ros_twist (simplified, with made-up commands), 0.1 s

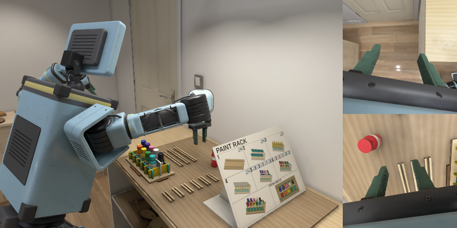R 566 -308 152, -3 -6 -100, -96 26 1, 46. L 414 396 339, 57 0 -82, -41 -86 -29, 70. Base. Camera -354 -932 651, 71 63 -30, 66 -75 -1

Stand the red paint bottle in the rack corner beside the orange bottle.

right_twist: {linear: {x: 0.104, y: -0.137, z: -0.007}, angular: {x: 0.07, y: -0.01, z: 0.00}}
right_gripper: {position: 0.046}
left_twist: {linear: {x: 0.000, y: 0.000, z: 0.000}, angular: {x: 0.00, y: 0.00, z: 0.00}}
left_gripper: {position: 0.070}
cmd_vel: {linear: {x: 0.000, y: 0.000}, angular: {z: 0.00}}
